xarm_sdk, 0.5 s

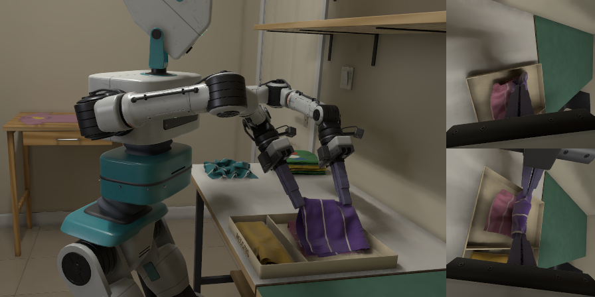R 480 24 107, 58 -27 -77, 48 -65 59, 2. L 590 104 107, 36 -47 -81, 48 -65 59, 3. Base. Camera 707 -1095 513, -36 90 -23, 92 38 5
right.set_servo_cartesian([480.3, 24.2, 107.4, 142.8, -14.4, 47.1])
right.set_gripper_position(15)
left.set_servo_cartesian([590.4, 103.7, 106.6, 144.0, -0.6, 36.6])
left.set_gripper_position(17)
base.move(0.0, 0.0, 0.0)

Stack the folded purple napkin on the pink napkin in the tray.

right.set_servo_cartesian([462.0, 48.0, 77.9, 141.0, -13.5, 47.0])
right.set_gripper_position(0)
left.set_servo_cartesian([572.3, 127.6, 76.2, 142.4, 0.1, 36.3])
left.set_gripper_position(0)
base.move(-0.1, 0.0, 0.0)
